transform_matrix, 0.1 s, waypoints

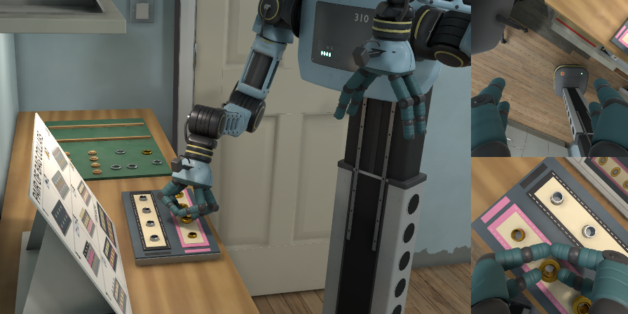R 501 -113 896, 41 12 -90, 28 -96 0, 0, tips 19 -5 108, 19 8 109, -19 17 110, -19 -17 109. L 431 290 1209, 0 0 -100, 0 -100 0, 112, tips 19 66 131, 19 -66 131, -19 -66 131, -19 66 131. Base. Camera 1326 813 1494, -68 -65 -34, -70 71 5
right matrix: 0.869 0.277 0.411 0.501 0.252 -0.961 0.115 -0.113 0.427 0.003 -0.904 0.896; gripper: 0.000; thumb: 0.019 -0.005 0.108; index: 0.019 0.008 0.109; middle: -0.019 0.017 0.110; ring: -0.019 -0.017 0.109
left matrix: 1.000 0.001 -0.002 0.431 0.001 -1.000 -0.002 0.290 -0.002 0.002 -1.000 1.209; gripper: 0.112; thumb: 0.019 0.066 0.131; index: 0.019 -0.066 0.131; middle: -0.019 -0.066 0.131; ring: -0.019 0.066 0.131
base: 0.000 0.000 0.000

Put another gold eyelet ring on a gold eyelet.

right matrix: 0.870 0.270 0.413 0.501 0.243 -0.963 0.117 -0.113 0.430 -0.002 -0.903 0.892; index: 0.019 0.006 0.107; middle: -0.019 0.014 0.108; ring: -0.019 -0.013 0.108
left matrix: 1.000 0.000 0.000 0.431 0.000 -1.000 -0.001 0.289 0.000 0.001 -1.000 1.209
